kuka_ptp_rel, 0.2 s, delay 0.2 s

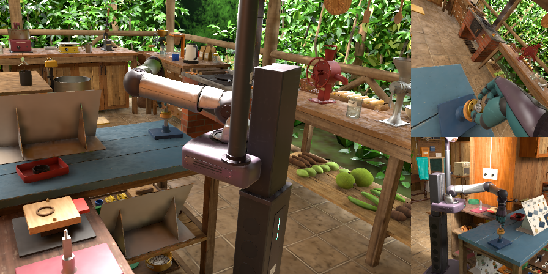R joints -20 81 -90 76 66 58 27, 623 -283 162, 0 0 -100, 20 -98 0, 17, tips 15 25 124, 14 70 125, 6 43 74, -10 40 66, -21 39 59. Torso joints 741. Base. Camera -553 1037 626, 54 -78 -34, -81 -58 5

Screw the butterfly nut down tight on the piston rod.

PTP_REL {A1 3.01, A2 -6.74, A3 6.84, A4 3.41, A5 8.57, A6 -3.48, A7 -27.00}
GRIP(16.4)
SET_index({index_x 1.3, index_y 0.2, index_z 0.2})
